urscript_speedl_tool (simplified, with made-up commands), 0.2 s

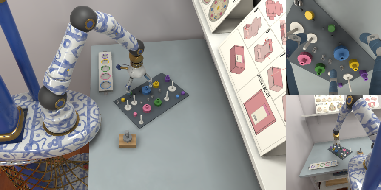R -28 1143 1047, 0 100 0, 62 0 78, 114, tips 0 -65 147, 57 33 147, -57 33 147. Base. Camera 1220, 0 76 65, 100 0 0

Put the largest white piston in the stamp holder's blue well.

speedl(in_tool([-0.068, 0.078, -0.046, 0.00, 0.00, -0.15]), a=5)
rq_move(75)
set_thumb([0.000, 0.015, 0.000])
set_index([-0.025, -0.014, 0.000])
set_middle([0.026, -0.015, 0.000])
set_base([0.000, 0.000, 0.00])
